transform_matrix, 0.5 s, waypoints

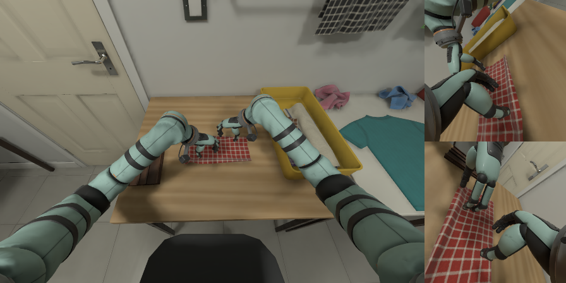R 527 -63 61, 0 0 -100, 47 88 0, 48, tips 12 9 104, 18 69 105, 4 70 105. L 453 17 58, -1 0 -100, -45 90 0, 47, tips 12 -9 104, 18 -69 106, 3 -70 105. Base. Head 0 46. Camera 143 0 551, 59 0 -81, 0 -100 0
right matrix: -0.882 0.472 -0.003 0.527 0.472 0.882 -0.001 -0.063 0.002 -0.002 -1.000 0.061; gripper: 0.048; thumb: 0.012 0.009 0.104; index: 0.018 0.069 0.105; middle: 0.004 0.070 0.105
left matrix: -0.895 -0.446 -0.005 0.453 -0.446 0.895 0.001 0.017 0.004 0.003 -1.000 0.058; gripper: 0.047; thumb: 0.012 -0.009 0.104; index: 0.018 -0.069 0.106; middle: 0.003 -0.070 0.105
base: 0.000 0.000 0.000
head: -0.001 0.799

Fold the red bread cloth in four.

right matrix: -0.995 0.098 -0.002 0.549 0.098 0.995 0.005 -0.025 0.003 0.005 -1.000 0.043; index: 0.017 0.069 0.105
left matrix: -0.998 -0.060 -0.003 0.463 -0.060 0.998 -0.020 -0.014 0.004 -0.020 -1.000 0.044; gripper: 0.048; index: 0.018 -0.070 0.106
